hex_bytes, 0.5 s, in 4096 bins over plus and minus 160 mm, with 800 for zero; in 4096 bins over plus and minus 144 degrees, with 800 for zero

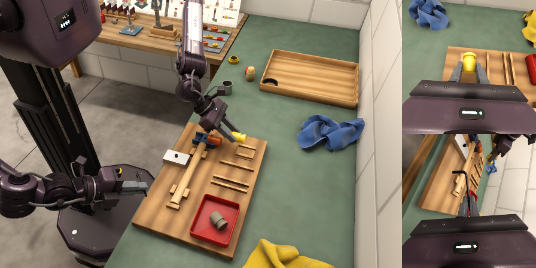R -165 683 472, 78 49 38, 45 -87 21, 4. L 98 722 705, 69 67 -26, -35 0 -94, 30. Base. Camera 825, -1 71 70, 100 1 0

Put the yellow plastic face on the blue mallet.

8058027FE800800800FEE4807EA401800800800FFF800800800
